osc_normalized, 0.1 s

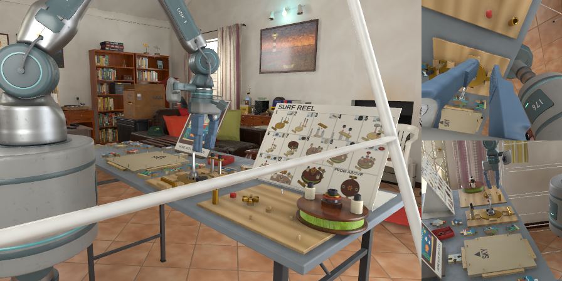R 442 -140 942, -6 1 -100, -99 -9 6, 27. Base. Camera -56 -884 1111, 58 80 -16, 81 -59 1

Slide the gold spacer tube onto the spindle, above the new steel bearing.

[-0.039, -0.127, -0.053, 0.004, -0.014, 0.000, 0.40, 0.000, 0.000, 0.000]
